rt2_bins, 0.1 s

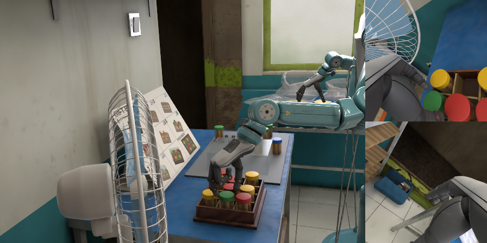R 316 -332 869, -6 0 -100, 100 0 -6, 96, tips 15 -12 123, 21 106 124, 4 106 125. L 431 708 868, 2 1 -100, -65 -76 -1, 29, tips 15 -16 124, 15 -77 126, 6 -44 64. Base. Camera 161 1509 1300, 41 -87 -28, -91 -41 -6

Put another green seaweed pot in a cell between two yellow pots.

0 128 128 128 128 128 128 0 128 128 128 128 128 128 128 128 128 134 113 133 129 128 123 165 128 128 128 128 128 128 128 129 129 128 128 128
